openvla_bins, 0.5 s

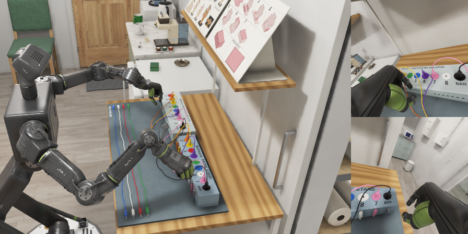R 38 229 1440, 19 77 61, 91 11 -41, 8, tips 15 30 124, 15 63 126, 6 44 74, -10 40 66, -22 39 59. L -92 -81 1921, 21 84 51, -68 49 -54, 7, tips 15 -31 124, 15 -63 125, 6 -44 74, -10 -41 66, -21 -39 60. Base. Camera 1148, 2 -84 -54

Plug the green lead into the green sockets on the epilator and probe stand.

67 139 123 69 90 122 21 128 128 128 128 128 128 128 128 128 128 128 128 128 128 128 62 99 186 176 137 178 20 128 128 128 128 128 128 128 128 128 128 128 128 128 128 128 128 128 128
